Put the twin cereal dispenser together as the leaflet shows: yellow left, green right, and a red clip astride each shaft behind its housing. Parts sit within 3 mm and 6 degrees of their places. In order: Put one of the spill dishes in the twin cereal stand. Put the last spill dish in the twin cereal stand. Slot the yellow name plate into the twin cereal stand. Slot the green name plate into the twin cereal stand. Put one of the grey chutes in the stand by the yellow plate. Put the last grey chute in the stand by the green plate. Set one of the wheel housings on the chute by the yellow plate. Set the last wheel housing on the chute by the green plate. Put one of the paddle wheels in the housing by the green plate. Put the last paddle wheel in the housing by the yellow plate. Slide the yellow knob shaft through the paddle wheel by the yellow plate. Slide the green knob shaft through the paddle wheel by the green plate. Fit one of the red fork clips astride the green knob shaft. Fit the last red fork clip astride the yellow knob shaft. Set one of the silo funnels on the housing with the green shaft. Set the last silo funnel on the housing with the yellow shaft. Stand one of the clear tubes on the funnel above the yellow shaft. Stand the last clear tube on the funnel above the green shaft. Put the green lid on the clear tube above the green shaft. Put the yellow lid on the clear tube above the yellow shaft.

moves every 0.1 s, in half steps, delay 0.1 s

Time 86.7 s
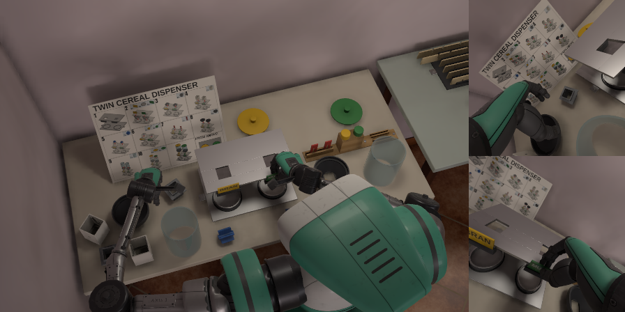C559 R524883463479597512475483595004t514537624i524556625m508556625r490543556l478542551e623862417 L433881448500600498508498400060t515490625i523416626m506415625r490460566l478461560e422817340

R500476500t501496500r500499503l501498506 L518526545502462501500t500486499i500499500m500502500r500500498l501499498
R498468499r500498506l500499503 L520528544502462501500t500499500i500503500m500503500r500500501l501500500
R500464500r500500504l501498503 L521530542502464501500t500496499i500505499m500506499r500500499l500500499
R510462507500498500500r500500504l501498503e506484516 L518530538502464501500t500505500i500499500m500501500r500500501l500500501
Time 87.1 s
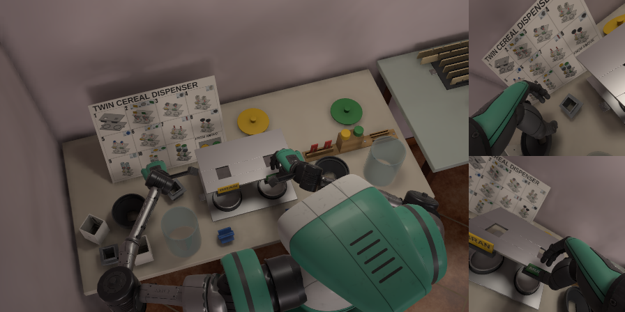C559 R524878463479597512475483595014t515532624i524561625m507562625r490541561l478540555e622862419 L437887457501600499535498406049t515482624i523418626m506419625r490460566l479461559e424825351

R523464517498494499500r500500502 L516528533501464503500i500502500m500501500
R547478533497490497500r500500502 L515532526501466503500
R565498547498484495500l500501501 L512538518502472501500
R576512556497480492500r500499502 L505540509502482501500
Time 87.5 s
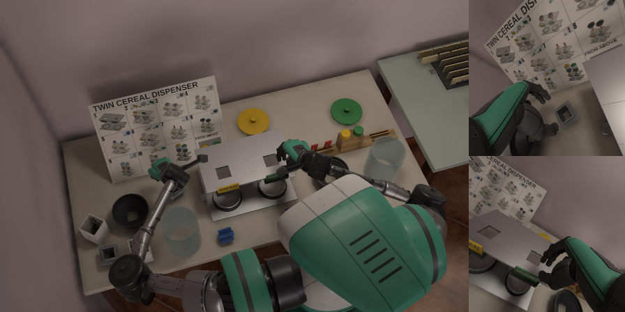C559 R531872468480598510470485594014t515532624i524561625m507562625r490541565l479538558e626857421 L440894464500600499558499418051t515486624i523420626m506420625r490460566l479461560e428833361

R579518560498478490500l500501501 L501538503502490501500
R578522562498478490500 L500524500
R578524562497480492500 L500508500
R578526562499482493500
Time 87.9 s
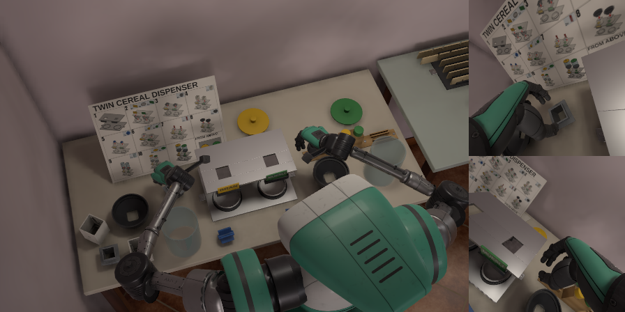C559 R548877481486599505454489588014t515532624i524561625m507562625r490540566l479539559e640849419 L440901465500600500563500422050t515486624i523420626m506420625r490460566l479461560e431837364

R576526561499484493500
R570526556499484491500
R562520548501486492500
R548516536501488494500
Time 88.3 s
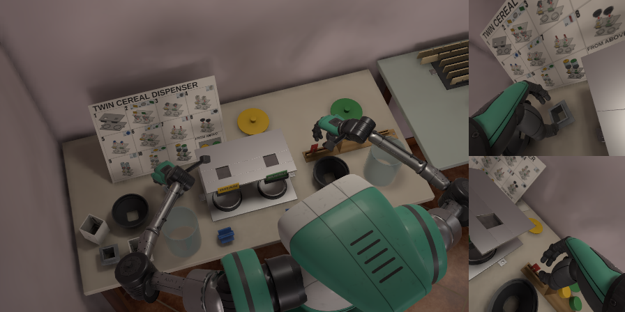C559 R564882493491600502443493582014t515532624i524561625m507562625r490540566l479539559e647843418 L440901465500600500563500422050t515486624i523420626m506420625r490460566l479461560e431837364

R535510526500492496500
R518504514501496498500e503490503
L500500500
hold
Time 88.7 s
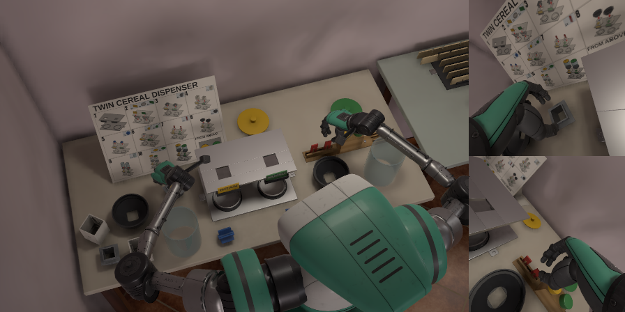C559 R570884498494600502439494579014t515532624i524561625m507562625r490540566l479539559e648841418 L440901465500600500563500422050t515486624i523420626m506420625r490460566l479461560e431837364

R501502498
hold
L500504500
L500508500
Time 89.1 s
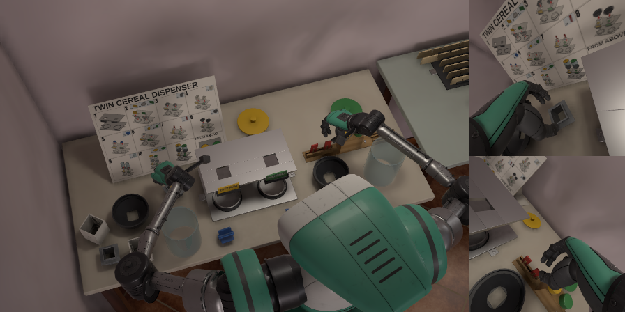C559 R570884498494600502439494579014t515532624i524561625m507562625r490540566l479539559e648841418 L440901465500600500563500422050t515486624i523420626m506420625r490460566l479461560e431837364

L502510501
L502510501
L502512501499500502500e500498504
L502512501
